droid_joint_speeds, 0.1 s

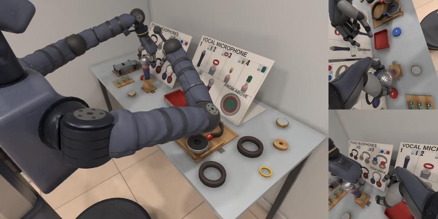R joints 67 25 -57 91 -130 61 -103, 659 3 208, 8 66 -74, 99 -12 0, 29, tips 15 16 124, 15 78 126, 6 44 74, -10 40 66, -22 39 60. L joints 89 15 -73 46 83 -93 -56, 669 152 179, 4 46 -89, -9 88 46, 44, tips 16 -15 124, 24 -72 125, 6 -74 125, -10 -43 56, -22 -41 51. Torso joints 643. Base. Camera -62 -545 637, 60 50 -62, 58 -81 -9

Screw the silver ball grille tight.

[0.00, 0.00, 0.00, 0.00, 0.00, 0.00, 0.00, 0.69, 0.000, 0.000, 0.000, 0.000, 0.000, 0.000, 0.000, 0.000, 0.000, 0.000, 0.000, 0.000, 0.000, 0.000, 0.000, 0.00, -0.01, 0.00, -0.01, -0.03, 0.02, 0.16, 0.53, 0.005, 0.042, 0.005, 0.001, -0.027, 0.004, 0.001, -0.027, 0.005, 0.000, 0.000, 0.000, 0.000, 0.000, 0.000, 0.000, 0.000, 0.000, 0.00]
